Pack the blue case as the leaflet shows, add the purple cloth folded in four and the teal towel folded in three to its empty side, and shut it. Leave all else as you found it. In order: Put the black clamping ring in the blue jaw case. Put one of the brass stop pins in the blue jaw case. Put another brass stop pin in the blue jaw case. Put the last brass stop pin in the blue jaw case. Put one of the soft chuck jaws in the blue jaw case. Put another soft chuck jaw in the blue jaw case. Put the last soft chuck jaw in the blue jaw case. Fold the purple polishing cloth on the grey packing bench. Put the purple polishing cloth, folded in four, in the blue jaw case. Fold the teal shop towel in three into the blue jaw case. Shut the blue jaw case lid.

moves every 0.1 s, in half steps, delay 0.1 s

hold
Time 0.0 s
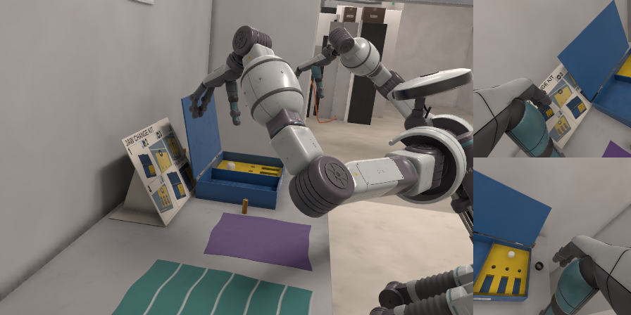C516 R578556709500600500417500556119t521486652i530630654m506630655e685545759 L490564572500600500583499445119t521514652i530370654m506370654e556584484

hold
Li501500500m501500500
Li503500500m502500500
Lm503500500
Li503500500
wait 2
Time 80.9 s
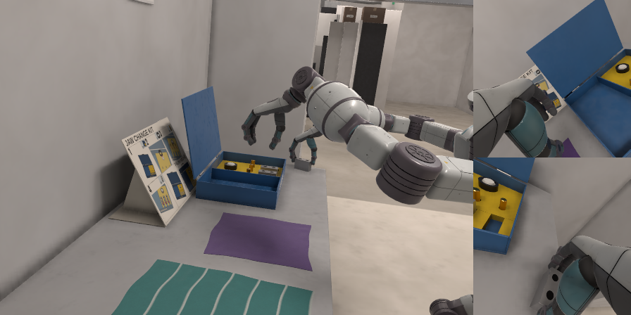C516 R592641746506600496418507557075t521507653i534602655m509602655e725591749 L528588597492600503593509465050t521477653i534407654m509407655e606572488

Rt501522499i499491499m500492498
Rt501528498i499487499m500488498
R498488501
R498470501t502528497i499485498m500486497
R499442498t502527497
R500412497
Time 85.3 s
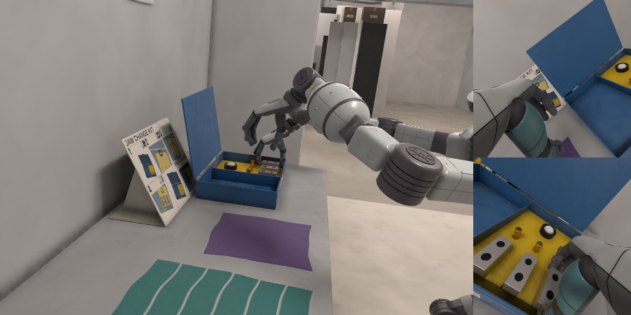C516 R550639715506600499402507517071t521510653i534601654m509601654e683595737 L529589596492600503593509465050t521477653i534407654m509407655e607573487

R499492498 L556540428500494497500
R502474499t500499500i500501500m500501500 L565548418499494496500e539524411
R503458495i500501500m500501500 L569550416499494496500e547518407
R511448469t500498500i500503500m500503500 L570550414499494496500
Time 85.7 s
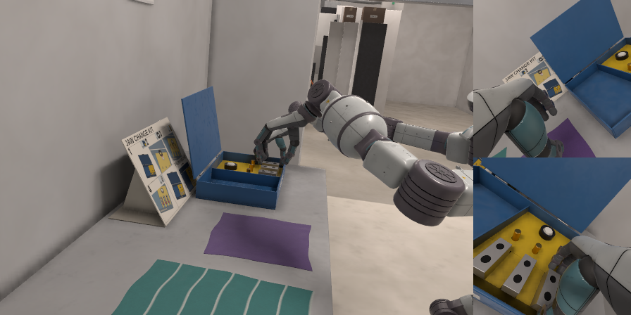C516 R550636715506600499402506518075t521508653i534603654m509603655e683594737 L541597581492600502595508469050t521477653i534407654m509407655e612578472

R521454440t500499500i500505500m500505500 L570552414499494496500
R532470411501500502500t500501500i500504500m500504500e505484503 L569550416498494494500
R538488396e501490502 L567550414498494494500
R540498389e500496500 L569550416498494494500
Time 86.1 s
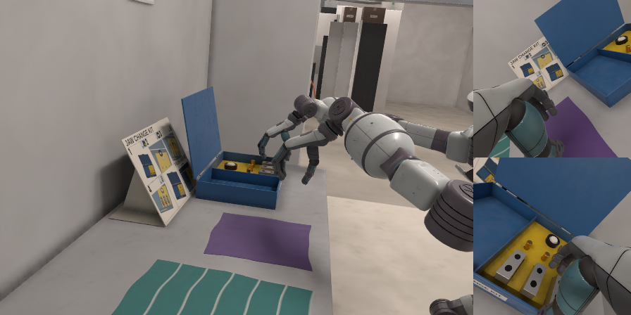C516 R555628702505600500402505518080t521507653i534607654m509607654e683591737 L555607564494600502596506473050t521477653i534407654m509407655e623583454

R540498389500500500500t500501500e491500495 L569550416499494496500
R539498388e487498493 L567550417499494496500
R539500388498500501500e483498491 L566550415499494496500
R539500388 L564548419499494496500
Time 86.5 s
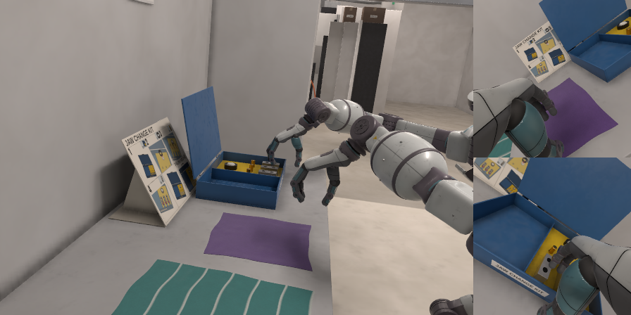C516 R563628679504600500402504518079t521508653i534607654m509607654e683591736 L568617547496600501597504477050t521477653i534407654m509407655e638587438

R540498389500500500500 L559542426499494496500
R540498389500500500500 L545534444499496496500
R539498388500500500500e457496475 L529522462
R538500389500500500500e456492473 L514512482
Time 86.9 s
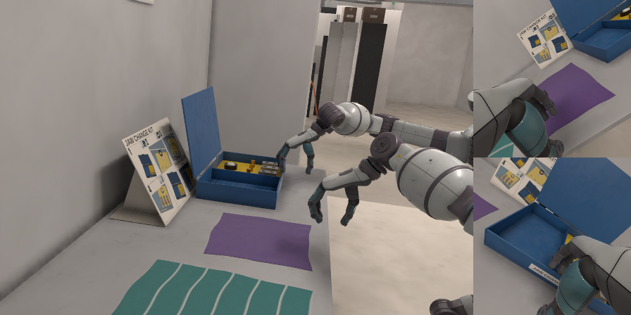C516 R571627657503600500402503518079t521508653i534607654m509607654e677591733 L579625534498600501598502480050t521477653i534407654m509407655e654589425

R539500391501500502500e451492467 L505504493499498498500
R540500389e446496461 L500500500
R540500389e441500457
R539498388500500500500e437496453
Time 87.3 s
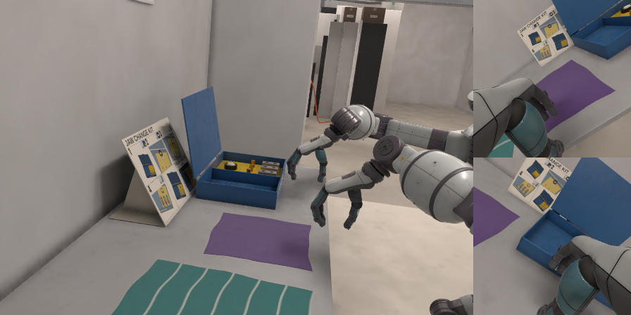C516 R579627634501600500402501518079t521508653i534607654m509607654e667590727 L580626532498600500598502481050t521477653i534407654m509407655e657589424

R539498388e435496447
R539496388500500503500e433494438
R540498389e433494431
R540500395501500502500e434492425
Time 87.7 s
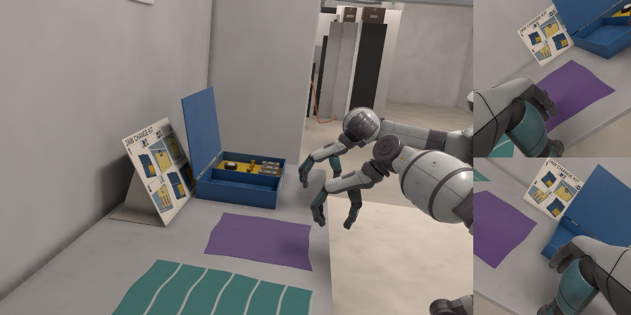C516 R586627612499600500402499519079t521508653i534607654m509607654e654589716 L580626532499600500598501481050t521477653i534407654m509407655e657589424

R534498404e440492430
R526502426e453498440
R517500451500500500500e470498462
R509500475
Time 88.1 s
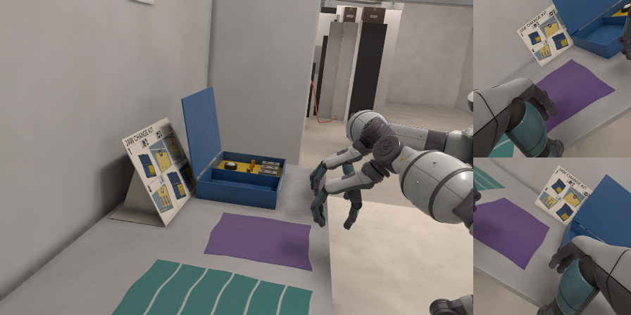C516 R593627594499600501402499519079t521508653i534607654m509607654e642588702 L580626532499600500598501481050t521477653i534407654m509407655e657589424

hold
hold
hold
hold
hold
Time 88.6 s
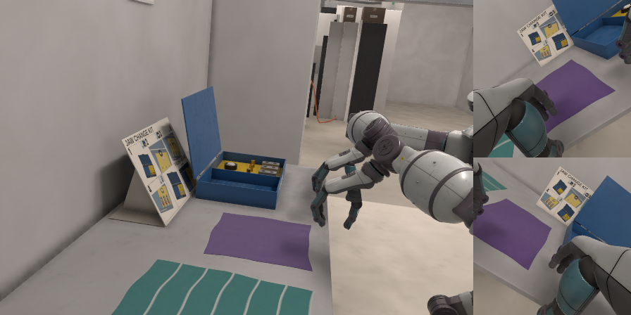C516 R593626592499600500402499519079t521508653i534607654m509607654e640587700 L580626532498600500598502481050t521477653i534407654m509407655e657589424

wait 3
B503501500
B513505500
B526510501
B540515501
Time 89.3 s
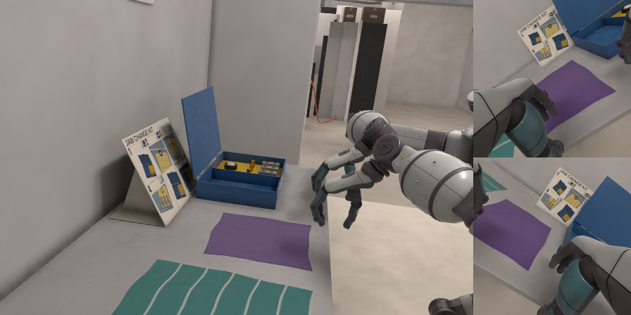C516 R593626592498600500402498519079t521508653i534607654m509607654e639588699 L580625532498600500598502481050t521477653i534407654m509407655e655589423

B551519501
B558522501
B560523501
B558523501
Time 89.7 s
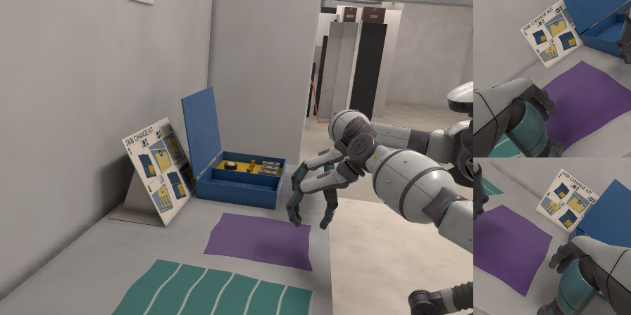C516 R572627588499600500402499519079t521508653i534607654m509607654e619588695 L559626528498600500598502481050t521477653i534407654m509407655e636589419

B553521501
B544517501
B532512501
B518507501
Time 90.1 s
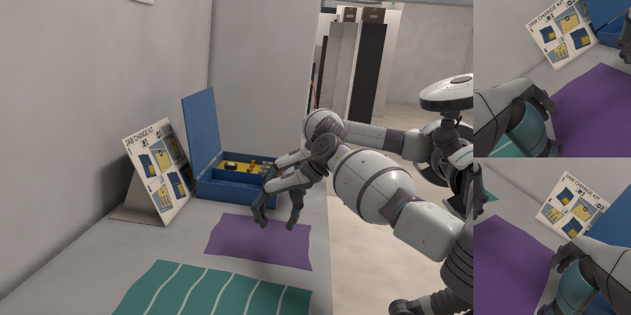C516 R548627583499600500402499518079t521508653i534607654m509607654e595587691 L535626523499600500598501482050t521477653i534407654m509407655e613589415

hold
hold
hold
hold
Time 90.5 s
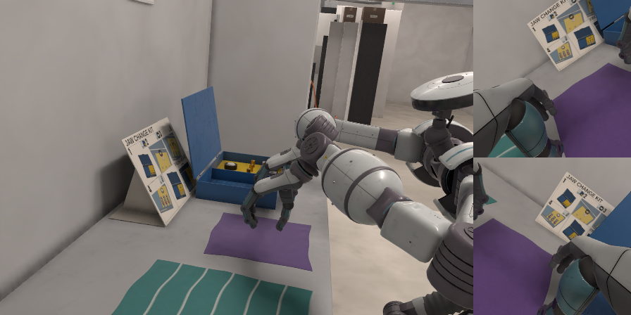C516 R544626582499600500402499518079t521508653i534607654m509607654e590587689 L531626522499600500598501482050t521477653i534407654m509407655e609589414

hold
hold
R500500500
hold
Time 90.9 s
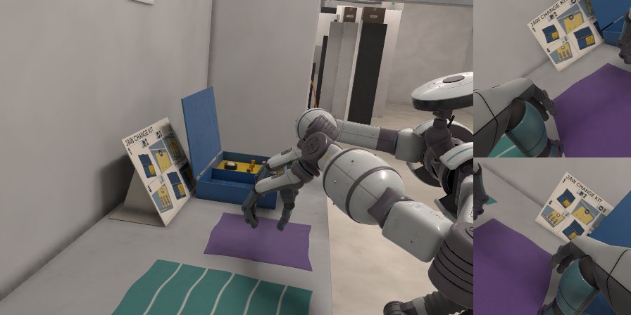C516 R544627582499600500402499518079t521508653i534607654m509607654e590588690 L531626522499600500598501482050t521477653i534407654m509407655e609589414

hold
hold
R497502500t500502500i500497500m500498500 L497502500
Rt500505500i500494500m500495500
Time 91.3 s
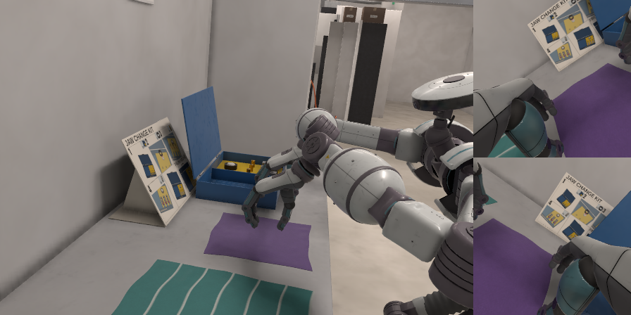C516 R544627582499600500402499518079t521508653i534607654m509607654e590588690 L532626522498600500598502482050t521477653i534407654m509407655e609589414

Rt500508500i500491500m500491500
Rt500510500i500490500m500490500
Rt500510500i500495500m500495500
Rt500503500i500495500m500495500
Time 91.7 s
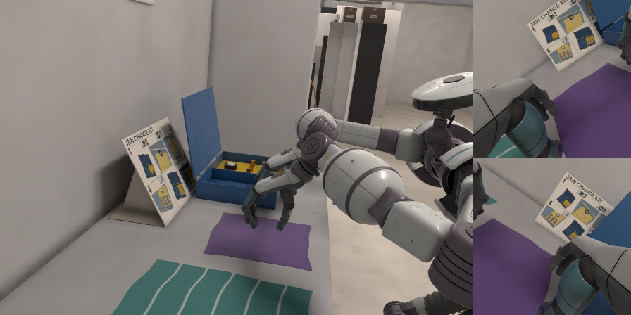C516 R544627582499600500402499518063t521516653i534598654m509599655e590588689 L531626522498600500598501482050t521477653i534407654m509407655e609589414

Rt500502500m500496500
Rt500499500i499500500m500499500
Rt500506499i499497500m500497499
R500502500t500501500i500499500m500499500 L500502500
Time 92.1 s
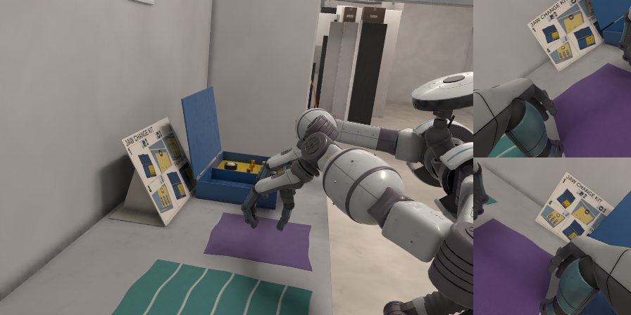C516 R544627582499600500402499518054t522520653i534594654m509594655e590588689 L531626522498600500598502482050t521477653i534407654m509407655e609589414

R494512502t500501500i501500500m500499500 L496512501
R488528504t500499500i501500500 L490528503
R478548507500498500500t500501500 L481548505502498499500
R472566509 L475564507
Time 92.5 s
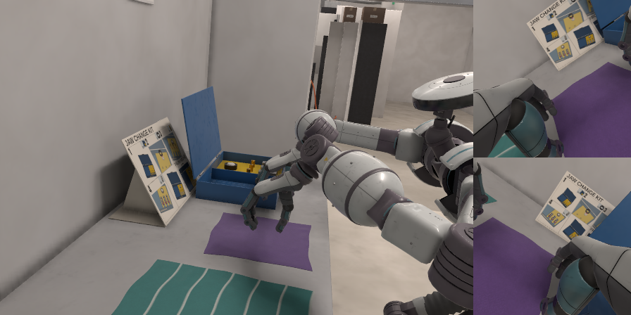C516 R543629582499600500402499518051t521522653i534594654m509593654e590589690 L531628522498600500598502482050t521477653i534407654m509407655e608590414

R469570509500498500500e507534509 L474568505500498500500
R473564508e507528509 L478564504500498500500
R484548505 L487550503
R492538503 L494540502
